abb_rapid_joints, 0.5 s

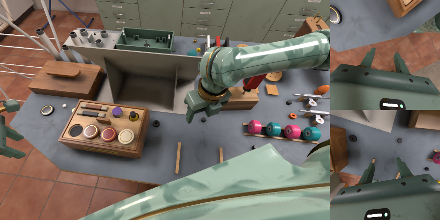R joints 77 59 -92 137 101 -99 109, 317 -209 128, 0 5 -100, 0 -100 -5, 60. L joints 102 64 -119 109 108 -79 -11, 420 339 108, -2 0 -100, -98 -18 2, 53. Torso joints 352. Base. Head -20 59. Camera 125 -23 572, 48 -18 -86, -34 -94 0
T_ROB_R: MoveAbsJ [77.4,59.4,-91.6,137.2,100.7,-98.5,108.6], vmax, fine, tool0;
T_ROB_R: g_MoveTo 59.8;
T_ROB_L: MoveAbsJ [102.2,63.6,-119.5,109.5,107.5,-79.2,-11.2], vmax, fine, tool0;
T_ROB_L: g_MoveTo 53.0;
Set_torso [351.7];
Set_base [0.0,0.0,0.0];
Set_head [-20.1,59.0];

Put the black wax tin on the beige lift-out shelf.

T_ROB_R: MoveAbsJ [73.5,79.9,-91.8,141.3,96.5,-92.6,113.1], vmax, fine, tool0;
T_ROB_L: MoveAbsJ [102.3,63.5,-119.5,109.5,107.5,-79.2,-11.1], vmax, fine, tool0;
Set_base [0.1,0.0,0.0];
Set_head [-20.0,59.0];
